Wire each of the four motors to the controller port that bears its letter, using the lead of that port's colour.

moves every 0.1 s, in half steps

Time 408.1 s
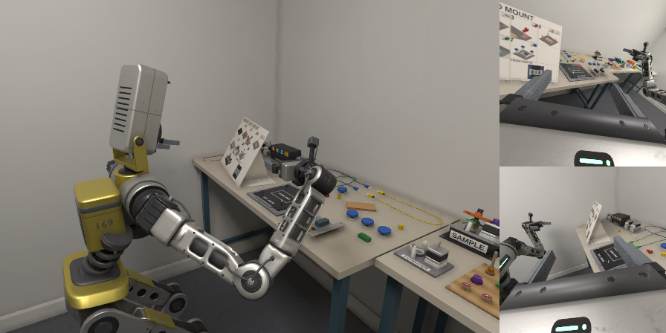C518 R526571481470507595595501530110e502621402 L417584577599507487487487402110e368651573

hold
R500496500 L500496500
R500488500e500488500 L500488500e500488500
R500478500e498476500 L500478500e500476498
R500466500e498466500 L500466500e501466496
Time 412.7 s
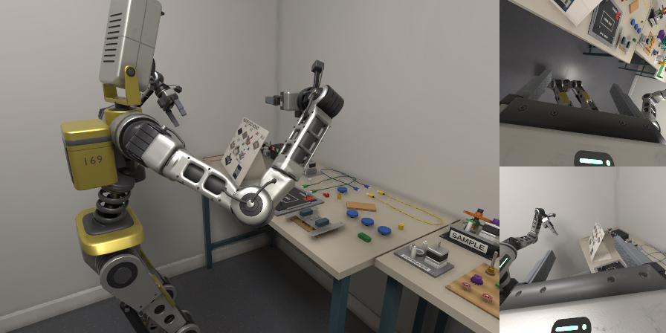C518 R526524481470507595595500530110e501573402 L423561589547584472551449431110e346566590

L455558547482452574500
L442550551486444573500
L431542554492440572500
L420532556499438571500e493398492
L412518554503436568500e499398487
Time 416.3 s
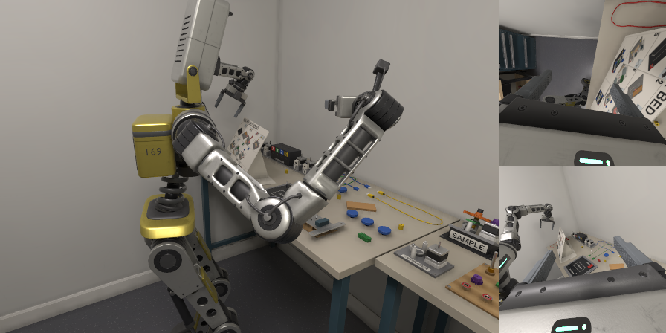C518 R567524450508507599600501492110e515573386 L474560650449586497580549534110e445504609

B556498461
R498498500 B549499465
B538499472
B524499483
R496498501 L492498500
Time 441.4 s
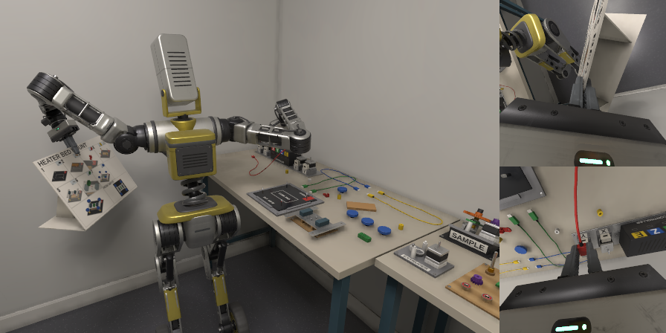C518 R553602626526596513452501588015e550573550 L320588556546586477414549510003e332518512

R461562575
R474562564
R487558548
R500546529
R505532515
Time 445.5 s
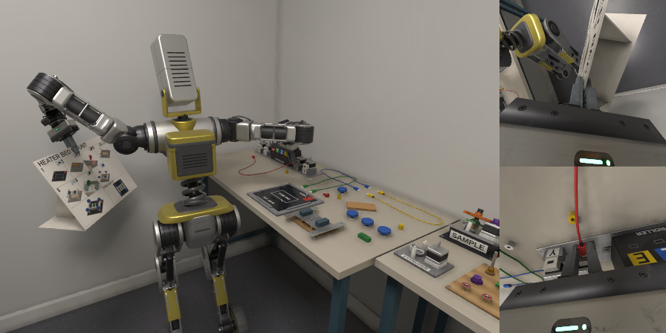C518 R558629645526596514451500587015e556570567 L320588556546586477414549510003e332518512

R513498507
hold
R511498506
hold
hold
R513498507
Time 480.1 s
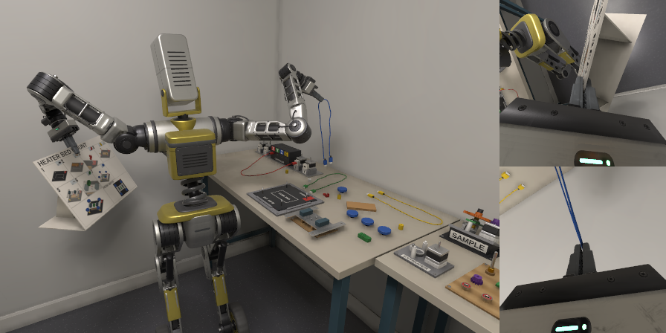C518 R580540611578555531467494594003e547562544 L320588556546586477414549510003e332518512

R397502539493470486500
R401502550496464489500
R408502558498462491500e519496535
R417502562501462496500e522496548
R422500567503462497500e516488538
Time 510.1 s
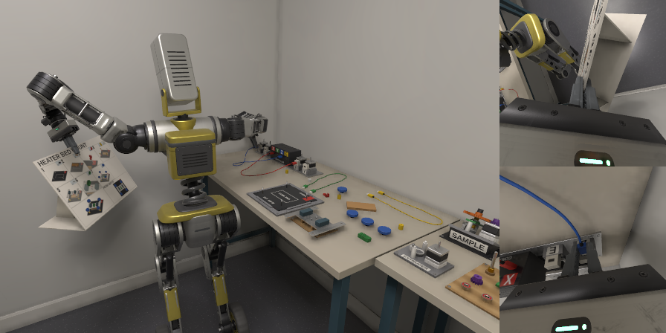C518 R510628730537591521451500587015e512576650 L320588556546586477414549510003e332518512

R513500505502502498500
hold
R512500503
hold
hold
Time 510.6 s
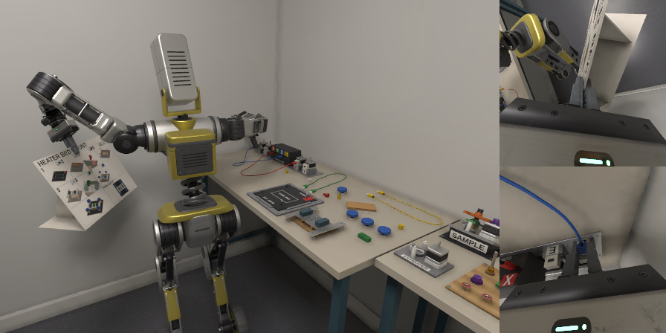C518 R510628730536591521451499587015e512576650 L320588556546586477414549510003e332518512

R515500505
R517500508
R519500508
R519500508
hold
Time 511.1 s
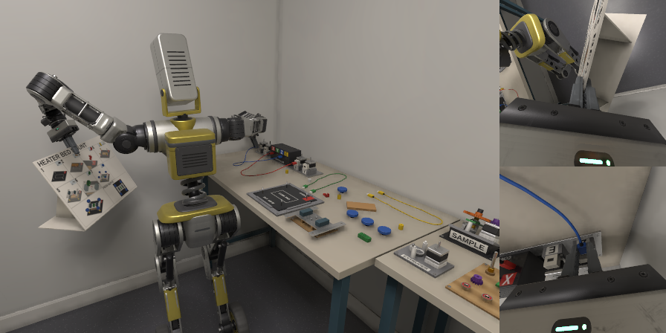C518 R511628731536591520451500587015e512576650 L320588556546586477414549510003e332518512

hold
hold
R519500508
hold
hold
hold
R521500509
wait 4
R509500504
R498500498503500497500
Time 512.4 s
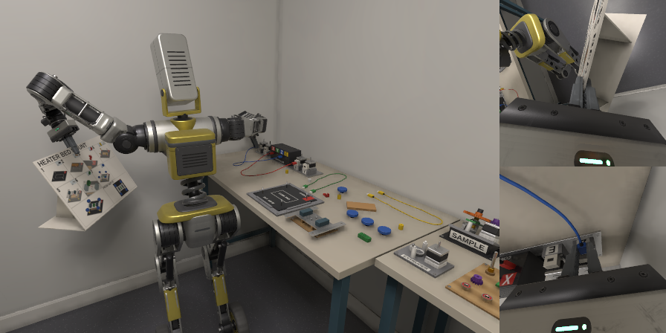C518 R511628731536591520451500587015e512576650 L320588557546586477414549510003e332518512

R490500492
R478500487
R468500489
R472500498
R483500502
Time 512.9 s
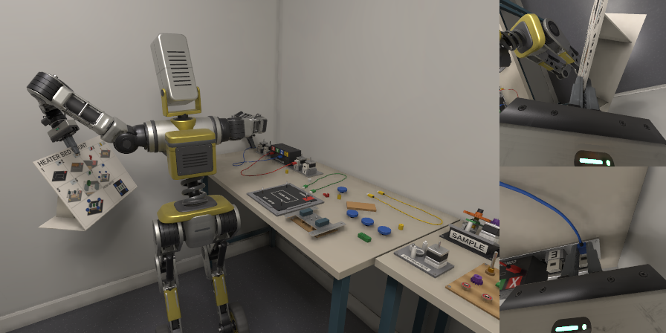C518 R505628729537591521451500587015e512577650 L320588557546586477414549510003e332518512

hold
R500500500
hold
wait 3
R509500498
R515500495500498498500
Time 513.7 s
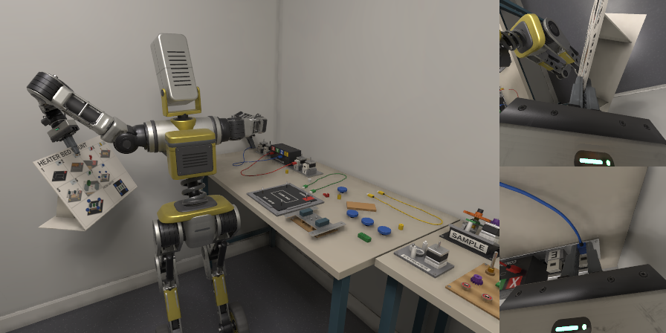C518 R506628729537591521451500587015e511577650 L320588557546586477414549510003e332518512

R519500498
R516500503
R513500505
R509500506
R509500504
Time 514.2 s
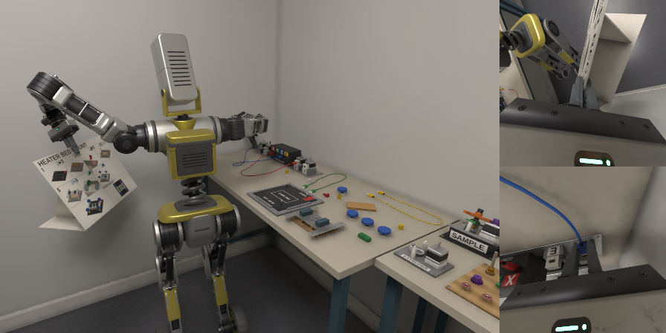C518 R510628730537590521450500587015e513576650 L320588556546586477414549510003e332518512

R507500504
R509500504502500498500
R513500505502502498500
hold
R512500503
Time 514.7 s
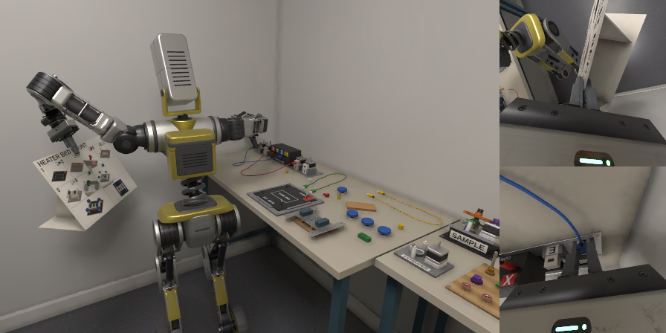C518 R510628730537590522451499587015e513576650 L320588556546586477414549510003e332518512

hold
hold
R515500505
R517500508
R519500508
hold
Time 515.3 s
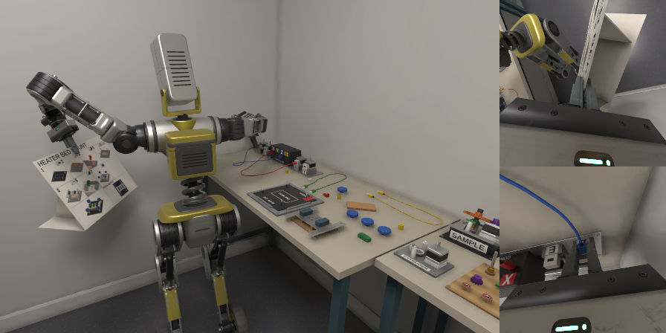C518 R511628730536591521451500587015e512576650 L320588556546586477414549510003e332518512

R517500508
hold
hold
R519500508
hold
R521500509
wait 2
R523500509
R524500511
R526500512
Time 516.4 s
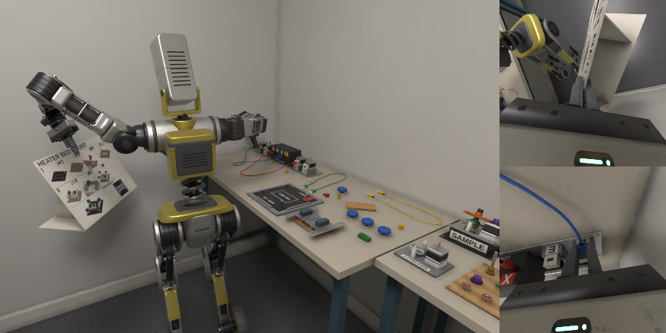C518 R511628731536591520451500587015e512576650 L320588556546586477414549510003e332518512

hold
R526500510
hold
hold
R513500505
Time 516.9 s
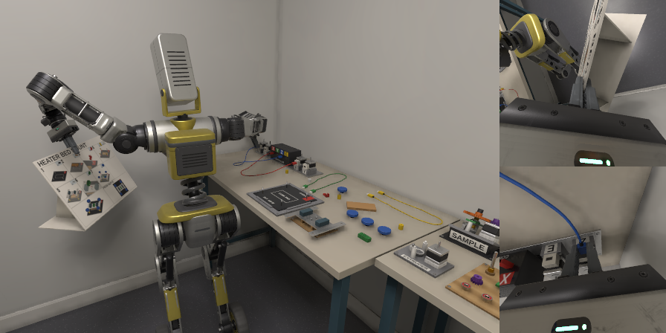C518 R512628731536591521451500587015e512576650 L320588556546586477414549510003e332518512

R506500501
R500502500503500497500
R498502500
R498500500500500500500
hold
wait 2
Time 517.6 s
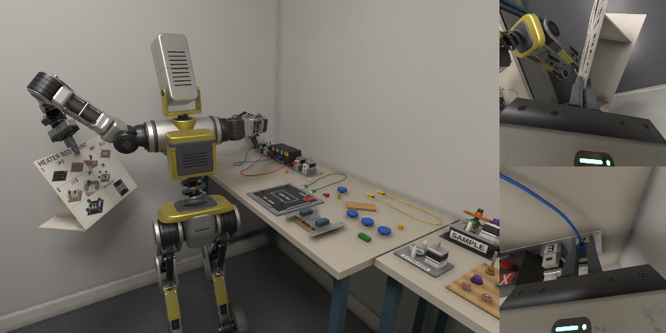C518 R512628731538590522451499587015e512576650 L320588557546586477414549510003e332518512

R496500499500498500515
hold
hold
hold
R500498498
R497486497
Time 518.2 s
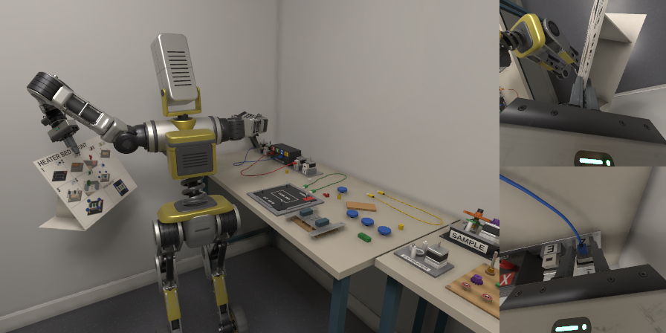C518 R511628731537590522450500587030e513576650 L320588556546586477414549510003e332518512

R491470494
R482450490
R483438486500502502500
R511438476503504505500
R548448466508506510492
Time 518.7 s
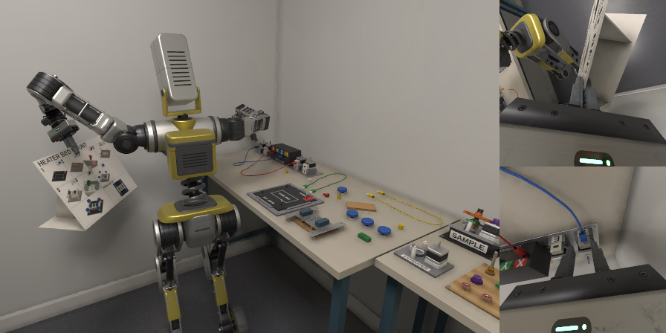C518 R509615727536590523451498587030e517572648 L320588557546586477414549510003e332518512

R578468460510506512500
R591484460509506514500
R595492459509508514500
R593494459509508514500
R577494466508506512500
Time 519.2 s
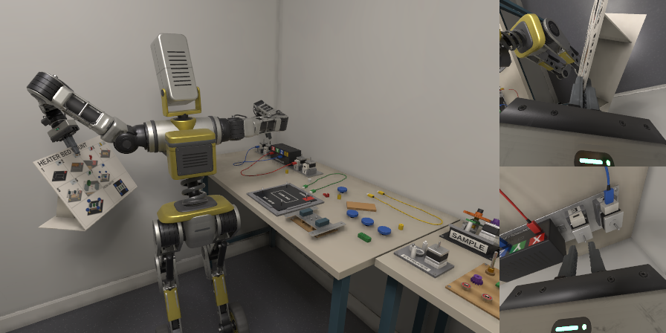C518 R532610716527592529458484589022e538570632 L320588556546586477414549510003e332518512

R555496475507504508500
R527498488
hold
hold
hold
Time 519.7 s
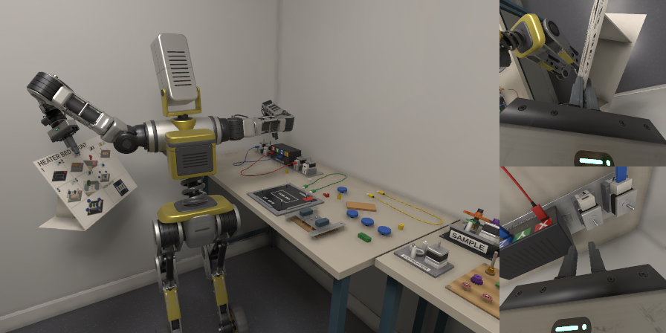C518 R540610713524592532460480589022e543569626 L320588556546586477414549510003e332518512

hold
B496500500
B486500500
B471500500
B457500500
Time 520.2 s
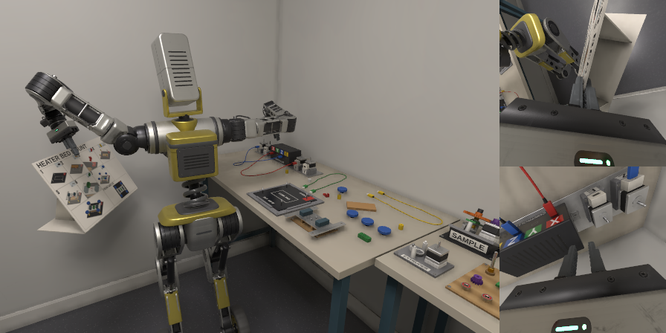C518 R543610706524592531460480590022e545569621 L323588549546586477414549510003e334518506

B447500499
B442500499
B443500500
B449500500
B459500500
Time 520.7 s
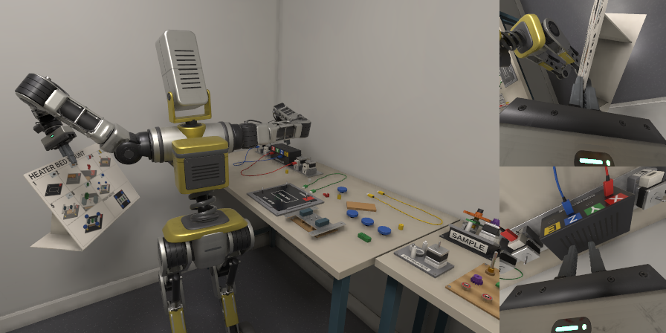C518 R555609678524592532460480590022e557569594 L335588522546586477414549511003e346518480

B473500500
B489500500
hold
hold
hold
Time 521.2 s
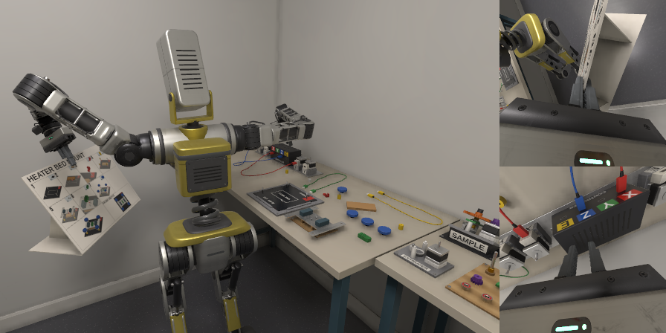C518 R556610674524592531460480590022e560569587 L337588518546586477414549511003e349518473

hold
hold
hold
R519500488
R539500472500502502500
R561500456497504503500
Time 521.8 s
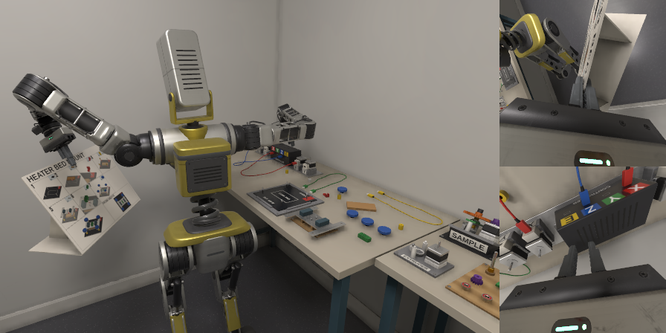C518 R560610671524592531461480590022e562568584 L337588518546586477414549511003e349518473

R573502448495506503500
R580502444496506501500
R580502444496506501500
R580500442494506501500
R580500442494506501500
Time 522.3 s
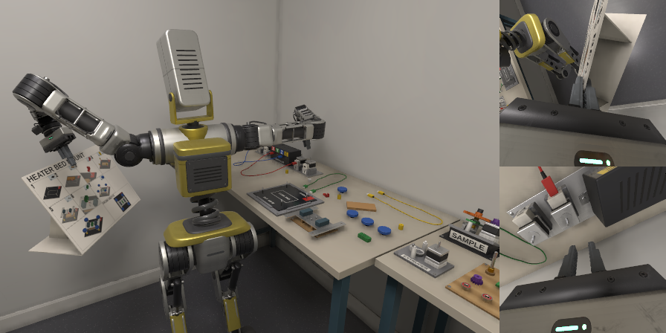C518 R581610657524594526466483593022e569565571 L337588518546586477414549511003e349518473

R580504442492506500500
R580506442491506502500
R580512444489506504500
R578518443487506503500e505500487
R571534446483508504500e500506500
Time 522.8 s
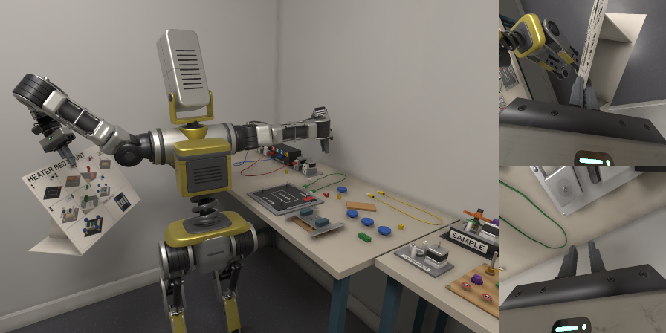C518 R602613641523596516471491595022e572563562 L337588518546586477414549511003e349518473

R562548452482508506500e496508507
R544554467487504503500
R525552481493502503500
R510542490
R503528497
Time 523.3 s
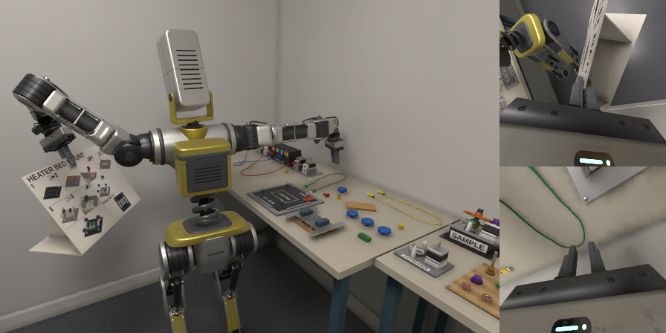C518 R613625633520598505475500597022e571565565 L337588518546586477414549511003e349518473

R500514500
hold
hold
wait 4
R498500502
hold
